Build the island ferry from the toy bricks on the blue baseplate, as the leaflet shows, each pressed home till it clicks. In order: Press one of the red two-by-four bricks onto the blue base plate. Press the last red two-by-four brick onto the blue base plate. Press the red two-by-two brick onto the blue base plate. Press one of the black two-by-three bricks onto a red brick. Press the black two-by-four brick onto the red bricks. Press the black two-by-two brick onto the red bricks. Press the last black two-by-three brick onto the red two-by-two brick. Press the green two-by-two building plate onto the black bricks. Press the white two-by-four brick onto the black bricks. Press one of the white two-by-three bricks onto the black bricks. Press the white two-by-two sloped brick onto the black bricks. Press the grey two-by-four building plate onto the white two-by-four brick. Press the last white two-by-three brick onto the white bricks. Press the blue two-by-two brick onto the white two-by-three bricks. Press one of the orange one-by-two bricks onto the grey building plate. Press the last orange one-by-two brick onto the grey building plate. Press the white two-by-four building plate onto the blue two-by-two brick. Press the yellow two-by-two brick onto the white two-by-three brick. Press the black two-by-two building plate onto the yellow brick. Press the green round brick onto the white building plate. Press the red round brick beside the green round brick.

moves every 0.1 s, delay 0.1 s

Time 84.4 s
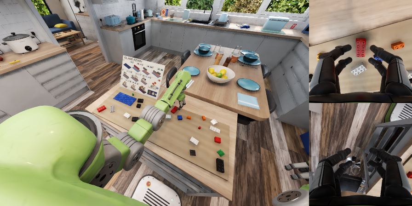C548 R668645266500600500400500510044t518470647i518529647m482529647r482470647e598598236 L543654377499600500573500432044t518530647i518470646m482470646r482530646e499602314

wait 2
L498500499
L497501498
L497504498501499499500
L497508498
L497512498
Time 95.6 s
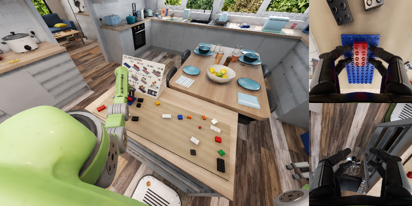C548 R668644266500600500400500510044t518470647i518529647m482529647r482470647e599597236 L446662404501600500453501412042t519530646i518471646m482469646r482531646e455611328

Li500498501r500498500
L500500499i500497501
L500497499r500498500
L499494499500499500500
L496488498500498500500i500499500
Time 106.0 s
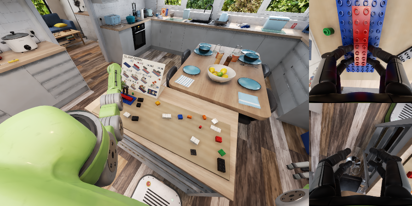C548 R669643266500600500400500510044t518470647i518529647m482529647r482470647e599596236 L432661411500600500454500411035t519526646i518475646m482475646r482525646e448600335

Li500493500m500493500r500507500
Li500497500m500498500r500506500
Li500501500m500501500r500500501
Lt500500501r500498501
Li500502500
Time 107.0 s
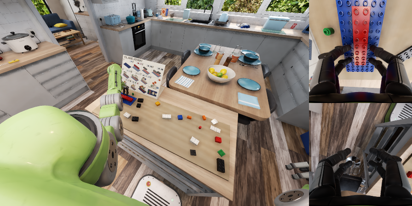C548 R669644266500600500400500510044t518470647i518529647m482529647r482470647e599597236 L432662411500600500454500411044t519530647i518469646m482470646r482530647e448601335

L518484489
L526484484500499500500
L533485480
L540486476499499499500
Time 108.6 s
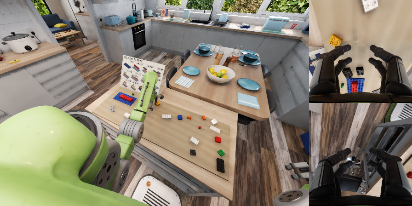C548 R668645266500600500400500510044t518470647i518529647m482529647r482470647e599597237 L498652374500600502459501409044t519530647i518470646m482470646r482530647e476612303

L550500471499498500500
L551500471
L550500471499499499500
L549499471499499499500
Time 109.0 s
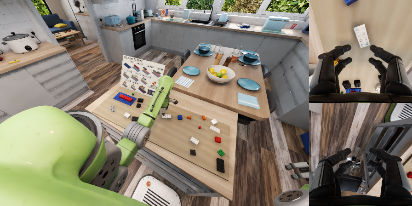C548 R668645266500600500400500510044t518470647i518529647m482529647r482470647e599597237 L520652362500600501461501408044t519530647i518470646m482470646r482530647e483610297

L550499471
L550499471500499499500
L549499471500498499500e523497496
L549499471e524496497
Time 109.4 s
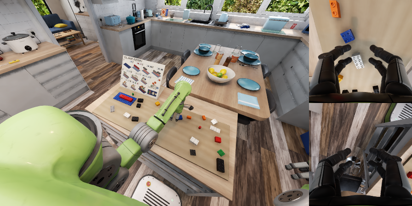C548 R668645266500600500400500510044t518470647i518529647m482529647r482470647e598597237 L543652349500600501463500407044t519530647i518470646m482470646r482530647e493607293

L550499471500499499500e526494497
L550499471500499499500e527492497
Re501499501 L549500471e530493497
Re501498501 L549499471500499499500e531492497
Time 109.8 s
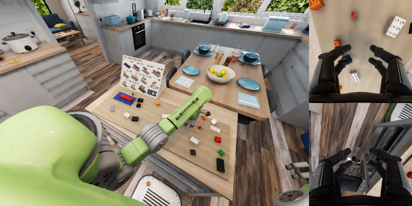C548 R668644266500600500400500510044t518470647i518529647m482529647r482470647e598597237 L561652339500600501465500406044t519530647i518470646m482470646r482530647e501604292

L549499472500498499500
L549499472
L546501473
L542503475500499498500
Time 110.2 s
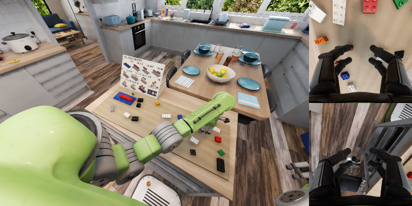C548 R668644266500600500400500510044t518470647i518529647m482529647r482470647e598596237 L585652326499600500467500406044t519530647i518470646m482470646r482530647e518598290

L535505480
L527505484
L518506489
L511505493
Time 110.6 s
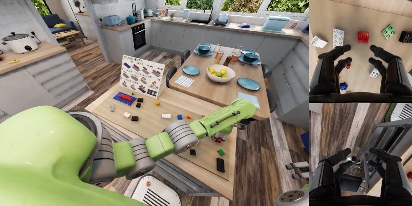C548 R668644266500600500400500510044t518470647i518529647m482529647r482470647e598596237 L597654318499600500468500405044t519530647i518470646m482470646r482530647e526594289

L505504497500499499500
L501502499
hold
hold
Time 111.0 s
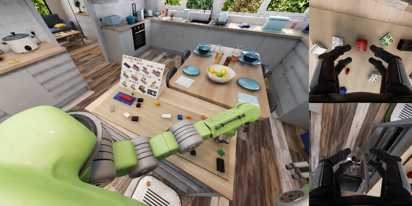C548 R668644266500600500400500510044t518470647i518529647m482529647r482470647e598596237 L601656317500600500468500405044t519530647i518470646m482470646r482530647e529593288

hold
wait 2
L497499500
hold
hold
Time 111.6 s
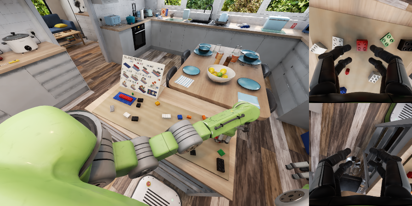C548 R668644266500600500400500510044t518470647i518529647m482529647r482470647e598596237 L601656317500600500468500405044t519530647i518470646m482470646r482530647e528594288

L498499499
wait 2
L497500499
L496501498
L495504498
L495506498
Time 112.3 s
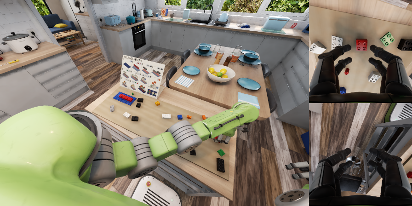C548 R668644266500600500400500510044t518470647i518529647m482529647r482470647e598596237 L600656317500600500468500405044t519530647i518470646m482470646r482530647e528594288

L495509498
L497509499
L498510500
L498509500t500497500i500502501m500502501r500497500
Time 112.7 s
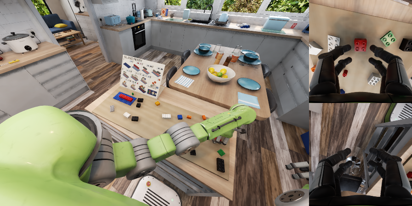C548 R668644266500600500400500510044t518470647i518529647m482529647r482470647e598596237 L599660316500600500468500405044t519530647i518470646m482470646r482530647e527597288

L498506499t500491500i500508501m500508501r500491500
L498503499t500487500i500512500m500512500r500488500
Lt500492500i500513500m500513500r500488500
Lt500493498i500511497m500511497r500490497
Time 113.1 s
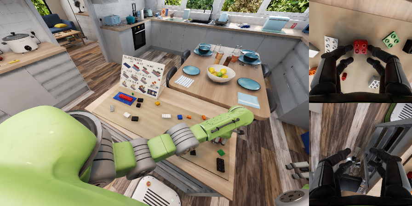C548 R668644266500600500400500510044t518470647i518529647m482529647r482470647e598596237 L599663316500600500468500405029t519521647i518476647m482476647r482523647e527598288

Lt500483492i500525489m500521490r500479490
Lt500475488i500535481m500528484r500472484
L499500499t500478490i500532485m500519490r500481490
Lt500476490i500533485m500515493r500485493
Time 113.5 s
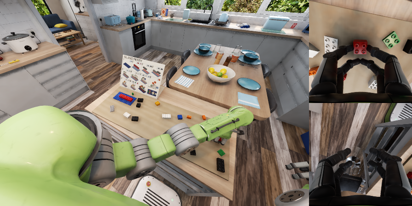C548 R668644266500600500400500510044t518470647i518529647m482529647r482470647e598596237 L599663316500600500468500405025t519520646i518478647m482494641r482505640e527598288

hold
Lt500477490m500514493r500486493
Li500532485m500513493r500487493
Lt500478491i500531486m500513494r500487494
L498499500t500479491i500530487m500512494r500488494
L498496500
L498493500t500479492i500529488m500511495r500489495
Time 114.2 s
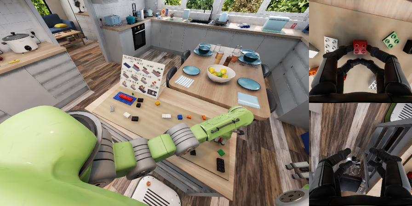C548 R668644266500600500400500510044t518470647i518529647m482529647r482470647e598596237 L599663316500600500468500405025t519519646i518478647m482494641r482505641e527598288

L498488499t500480492
L498486499
L498484499i500528488m500510495r500490495
L498484499t500481492i500527489
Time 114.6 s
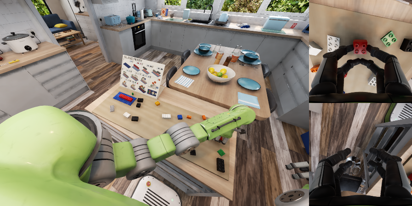C548 R668644266500600500400500510044t518470647i518529647m482529647r482470647e598596237 L599659316501600500468500405025t519520647i518478647m482494642r482505642e526596287

L499485500m500509495r500491495
L499488499m500509496r500491496
L498493500
L498497499
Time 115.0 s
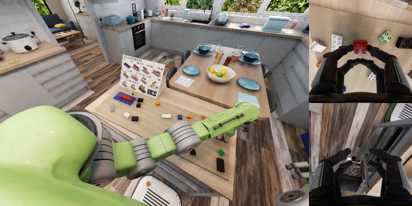C548 R668644266500600500400500510044t518470647i518529647m482529647r482470647e598596237 L599653316501600500468500405025t519520647i518478647m482494642r482506642e527593288

hold
hold
Lt499482493i500526490m500508496r500492496 B500502500
B500509499
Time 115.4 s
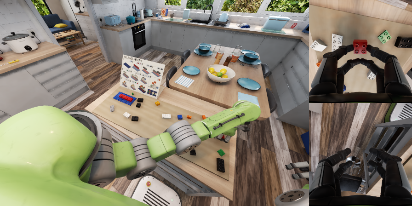C548 R668644266500600500400500510044t518470647i518529647m482529647r482470647e598596237 L599653316500600500468500405025t519520647i518478647m482494642r482506642e527593288

B500519498
L496498501t500482493 B500530497
B500539497
B499549497
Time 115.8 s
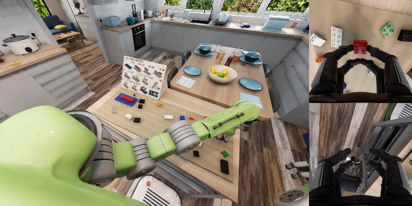C548 R667644267499600500400499510044t518470647i518529647m482529647r482470647e597596237 L598653317500600500468500405025t518520647i518478647m482494642r482506642e526593288

B499556496
B499562495
B500567494
B500571494
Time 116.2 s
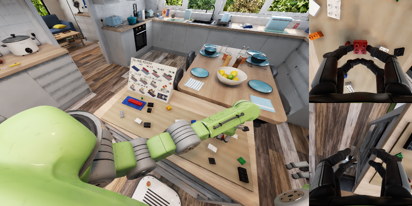C548 R668644267500600500400500510044t518470647i518529647m482529647r482470647e597596237 L599653316500600500468500405025t518520647i518478647m482494642r482506642e526593288

B500572494
B499572494
B499572494
B500569495
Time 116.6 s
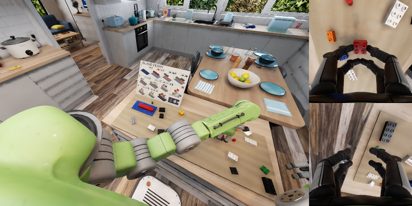C548 R668644266500600500400500510044t518470647i518529647m482529647r482470647e601596235 L599653316500600500468500405025t518520647i518478647m482494642r482506642e530593286

B500564495
B500558495
B499552496
B500543497
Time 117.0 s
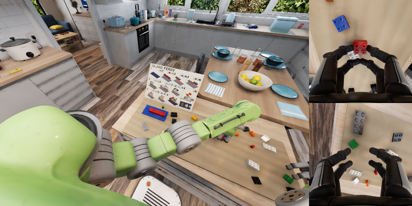C548 R669644266500600500400500510044t518470647i518529647m482529647r482470647e601596235 L600653316501600500468500405025t518520647i518478647m482494642r482506642e530593286

B500534497
B500524498
B499514499
hold
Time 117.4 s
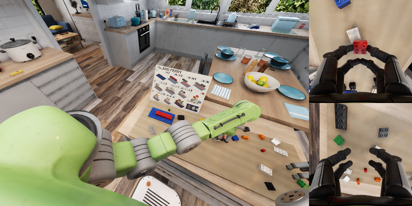C548 R669643266500600500400500510044t518470647i518529647m482529647r482470647e600596236 L600653316501600500468500405025t518520647i518478647m482494642r482506642e529593286

Li499525490
hold
hold
Li499526490
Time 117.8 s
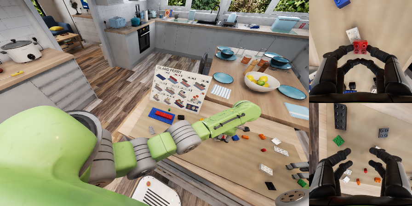C548 R668644266500600500400500510044t518470647i518529647m482529647r482470647e597596237 L599653316500600500468500405025t518520647i518478647m482494642r482506642e526593288

Li499526490
Li499526490
Li499525490
Li498525490
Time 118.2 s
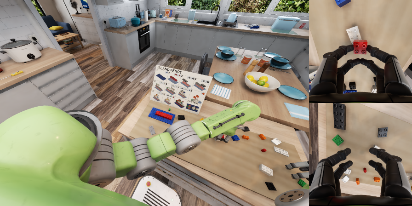C548 R668644266500600500400500510044t518470647i518529647m482529647r482470647e598596236 L599653316500600500468500405025t518520647i518478647m482494642r482506642e527593287

Li498525490
L498499500t501482493i498526490
L495497501i498526490
L491495503i498526490
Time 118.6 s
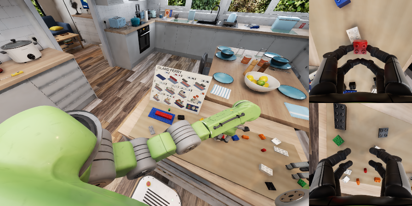C548 R668644266500600500400500510044t518470647i518529647m482529647r482470647e598596237 L599653316500600500468500405025t519520647i518478647m482494642r482506642e526593288

L484493507i498525490e490506502
L477493510i498525490e486509503
L469493515500501500500i498525490
L463492518i498526490
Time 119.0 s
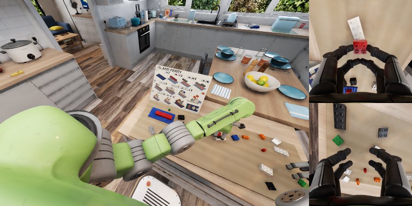C548 R668644266500600500400500510044t518470647i518529647m482529647r482470647e598596237 L593650320501600500468501405025t519520647i518478647m482494642r482506642e522595288

L455493523500501501500i498526490
L450494525500501501500i498525490
L447497527i498525490
L447499527499501501500i498525490
